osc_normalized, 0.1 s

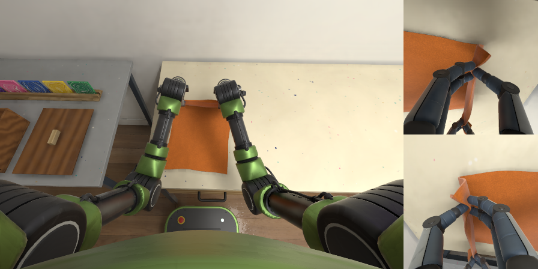R 621 -95 886, 18 -2 -98, -98 7 -18, 0, tips 0 -13 143, 12 3 145, -12 2 146. L 633 97 887, 18 0 -98, 98 -1 18, 0, tips 0 13 143, 12 0 145, -12 -1 145. Base. Head 0 63. Camera 97 0 1603, 45 0 -89, 0 -100 0

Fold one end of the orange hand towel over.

[-0.037, 0.004, -0.020, -0.002, -0.013, -0.001, 1.00, 0.000, 0.000, 0.000, 0.000, 0.000, 0.000, 0.000, 0.000, 0.000, -0.038, 0.001, -0.016, -0.001, -0.012, 0.000, 1.00, 0.000, 0.000, 0.000, 0.000, 0.000, 0.000, 0.000, 0.000, 0.000, 0.000, 0.000, 0.000, 0.000, 0.000]
